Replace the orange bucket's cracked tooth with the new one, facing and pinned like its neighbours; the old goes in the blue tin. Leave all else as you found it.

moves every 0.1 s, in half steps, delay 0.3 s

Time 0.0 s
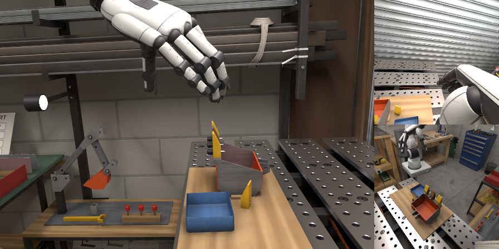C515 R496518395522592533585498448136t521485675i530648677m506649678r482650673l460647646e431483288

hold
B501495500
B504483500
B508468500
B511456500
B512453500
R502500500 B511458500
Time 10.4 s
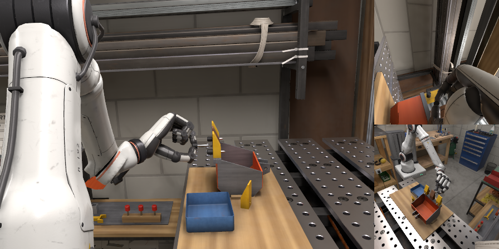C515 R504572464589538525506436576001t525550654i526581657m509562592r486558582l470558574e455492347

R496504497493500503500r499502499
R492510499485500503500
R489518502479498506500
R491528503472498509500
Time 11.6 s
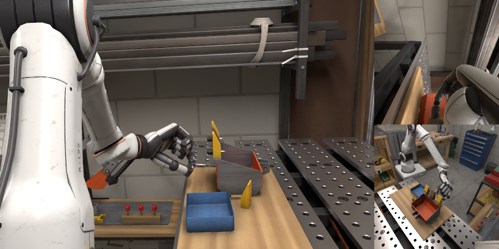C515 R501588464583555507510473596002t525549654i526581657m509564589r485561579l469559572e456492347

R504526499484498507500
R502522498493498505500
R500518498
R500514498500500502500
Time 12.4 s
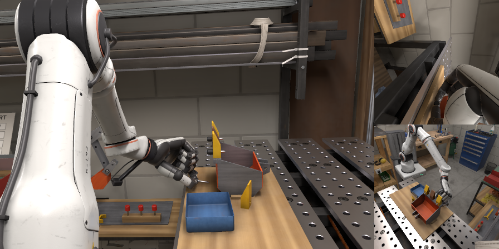C515 R503602465578562492510500599002t525549654i526581657m509564589r485561579l469559572e457496353

Rt500503499i501496498
Rt499500500i500499500
Rt500499500i500501500
Rt501499500i500502500
Rt501498500i500502500
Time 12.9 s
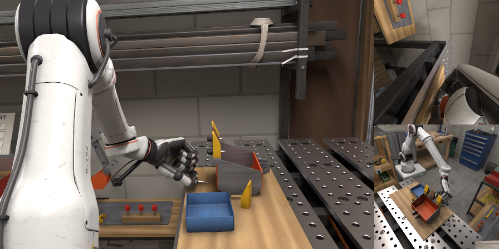C515 R503602465578563492510500599003t525549654i526581657m509564589r485561579l469559572e457496353

Rt500497500i499503500
Rt500493500i499508499m500498506r500498505l501498504
Rt499495500i499507499m500499508l500498504
Rt500498500m500500508r500497509l501497508
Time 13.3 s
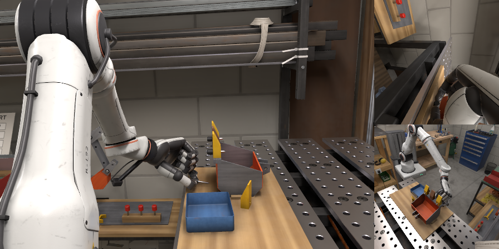C515 R503602465578563492510500599006t525547654i525584657m509564589r485561579l469559572e457496353

Ri500501500m500500508r500499506l500499505
R500492498m500499507r500500505l500500504
R500480498m500499505r500500503l501500502
R500464498r500500503l501500502
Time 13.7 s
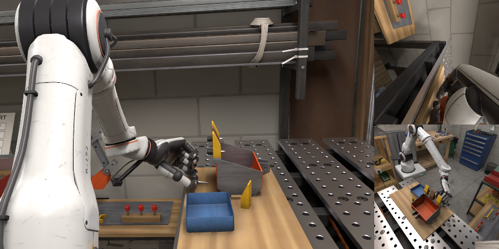C515 R503602465578563492510500599014t524542654i524591656m509563598r486558587l469556579e457496353

R502454498m500500502r500500503l501500502
R502456498r500499502l500500502
R500468498
R500480498l501499501
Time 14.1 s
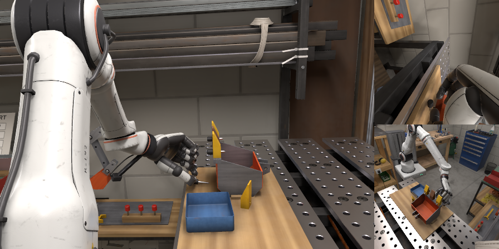C515 R503597465578563492510500600013t525542654i525592656m509562604r486558592l469556582e457494351

R500490498
R501496496
hold
hold
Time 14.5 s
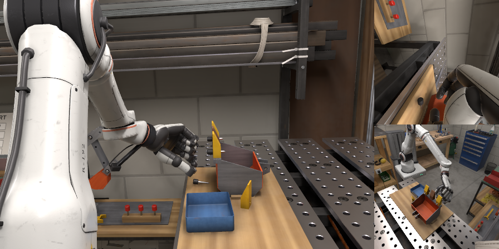C515 R503591465577563492510500600013t525542654i525592656m509562605r486557594l470556584e458492348

Rt500499502i500502503m499500501
Rt500490511i498513514m499501516
Rt499471521i502533521m498513544
Rt498454518i507546515m498553564
Rt500457508i506536505m498581550
Rt498474500i507516500m502568522
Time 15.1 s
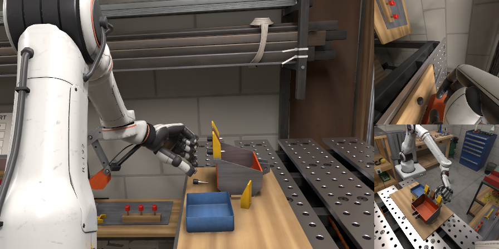C515 R503591465578563492510500599019t525539659i524597663m509561611r486557594l470555584e458492348

Ri504506499m503535503
Rt498496499i503504499m502511500
hold
hold
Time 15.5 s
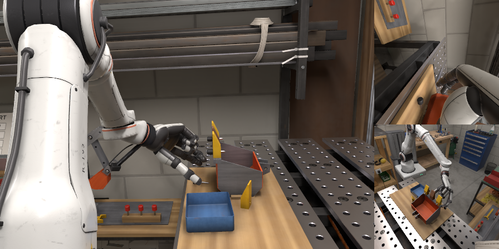C515 R503591465578563492510500599132t523488676i531645678m507638678r486557594l470555584e458492348

R498490498500492502500t500506501i500492501m500494500
R494480497497484506500t500512501i500488501m500488499
R489468496495476507500t500512501i500488500m500489500
R480458497492468509500t500512500i500489500m500489500
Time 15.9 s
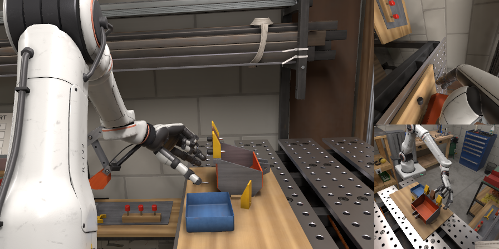C515 R503591465578563492510500599136t521484675i534649677m509649678r486557594l470555584e458492348

R474450497492466511500t500512500i500488500m500488500
R472446497492466513500t500512500i500488500m500488500
R474448497492468513500t500512500i500489500m500488500
R480452499494472511500t500511500i500488500m500488500
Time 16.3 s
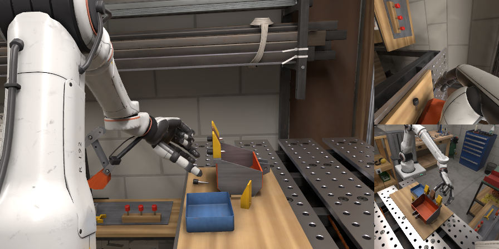C515 R500585465575566503492505600114t522499677i533633678m509636678r486557594l470555584e459488339

R484456499494474509500t500510500i500488500m500488500
R488458498494476509500t500510500i500490500m500488500
R488458498494478509500t500509500i500495500m500495500
R492458499494478509500t500502500i500497500m500496500
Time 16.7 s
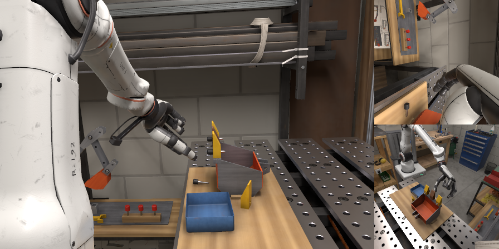C515 R493575466568571516468509594082t522515677i533617678m509619678r486557594l470555584e461485329

R494458499494476509500t500502500
R498458498494476509500i500498500m500498500
R501456496494476511500t500507499i500496499m500496499r500501497l500501497
R507454495494472511500t500501500i500501500m500499500r500500501l500500501
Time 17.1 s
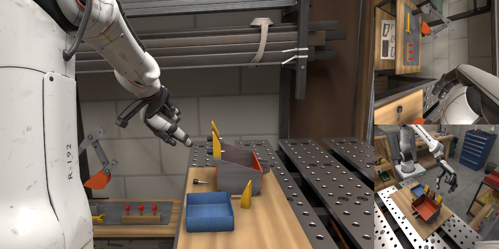C515 R490566466561575525451511587062t522525677i533607678m509609678r486557594l470555584e462483324

R517452493492468511500i500502500m500501500r500500501l500500501
R528452491492466513500
R538454490492466513500
R546464490490466512500
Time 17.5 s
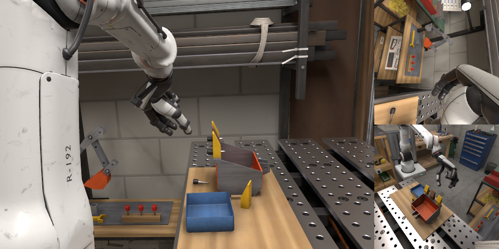C515 R490557466551580533434511575055t522528676i533604678m509605677r486557592l470556583e463483323

R557474488490464512500
R563486487490464512500
R565498489490464512500
R563506489490464512500
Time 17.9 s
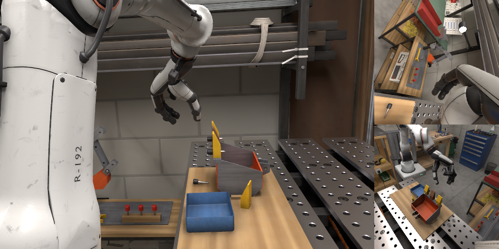C515 R496548464535585539416510554059t521526677i533607678m509607678r486557594l470555584e468485328

R558516492488466510500
R552522493490470508500
R538524494490476508500
R523518494493484507500
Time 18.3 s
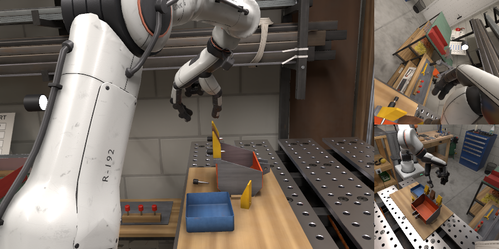C515 R509547462516590541404504528059t521526677i533607678m509607678r486557594l470555584e481492341

R509510497
R503504496498498500500
R498498498
hold
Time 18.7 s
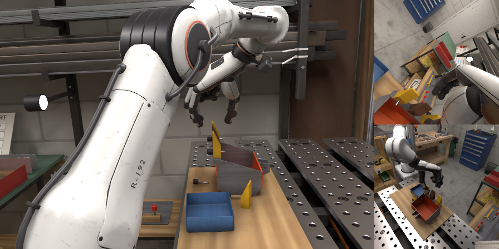C515 R517552461503592538400500509059t521526677i533607678m509607678r486557594l470555584e491502353

R498502498t500503500i500498500m500498500
R500518498t500509500i500492500m500492500
R502536500t500505500i500490500m500490500
R502550500t500504500i500495500m500495500
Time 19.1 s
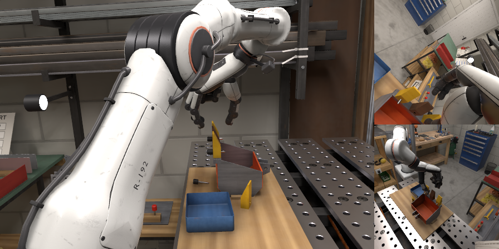C515 R517552461503593537400500508059t521526677i533607678m509607678r486557594l470555584e492503354

R500556498t500503500i500497500m500497500
R500544498
R501530496i500498500
R499514496t500507498i500495499m500496499r500501497l501500497
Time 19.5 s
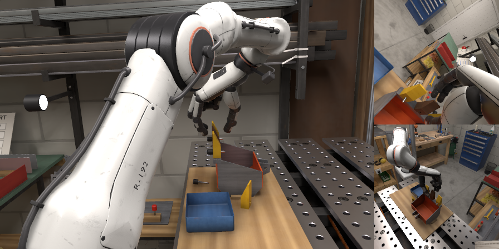C515 R517560461503593537400500508044t522533677i533598678m509598678r486557594l470555584e492503354

Rt500501500i500499500m500499500r500500499l501500500
Ri500501500r500500501
Rm500502501l500500502
hold
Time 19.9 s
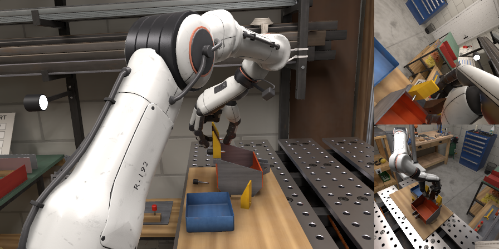C515 R518567461503593537400500508037t522537676i533595678m509596677r486557593l470556584e492503354

hold
hold
R498498500
hold
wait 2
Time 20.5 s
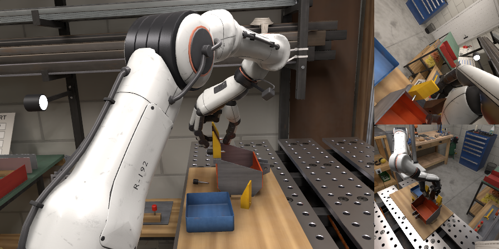C515 R518567461503593537400500508039t521536677i533596678m509596678r486557594l470556585e492503353

Rt500506500i500496500m500495500
hold
Rt500505500i500496500m500494500
Rt500504500i500496500m500494500
Rt500504500i500496500m500494500
Rt500504500i500496500m500494500
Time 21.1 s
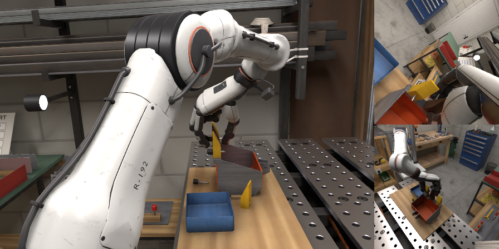C515 R517567462503593537400500508033t522540677i533594678m509594678r486557594l470556585e492503354

Rt500504500i500496500m500494500
Rt500499500i500496500m500500499
Ri500496500
Ri500499500
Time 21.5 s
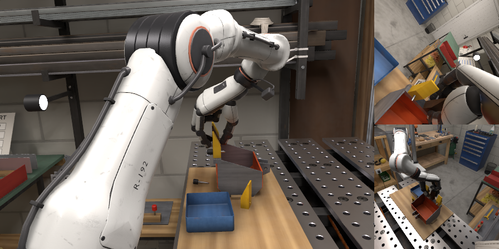C515 R517567462503593537400500508021t522545677i533588678m509586679r486557594l470556585e492503354

Rt501513497i499497499m500493498r500500498l500500498
Rt502524493i498491497m500487496r500500496l501500496
Rt503531489i498487495m499484494r500500496l501501496
R498498498i498486495r500500496l501501496
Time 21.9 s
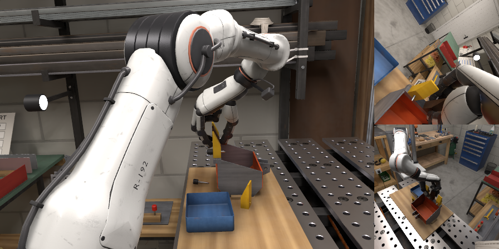C515 R517567462503593537400500508020t522544677i534585678m509586678r486557594l470556585e492503354

R498492498t502529490r500500496l501501496
R498482498r500501496
R498470498r500501496l500501497
R498462498r500501496l500501497
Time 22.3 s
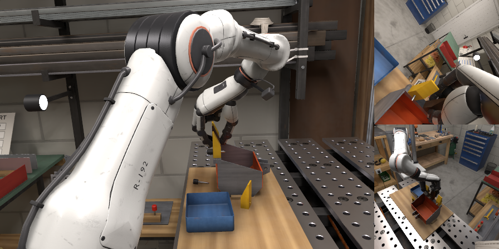C515 R517567462503593537400500508015t522547676i533584678m509584678r486557590l470556581e492503354

R499462496
R498464498r500501496l500501497
R498474498
hold
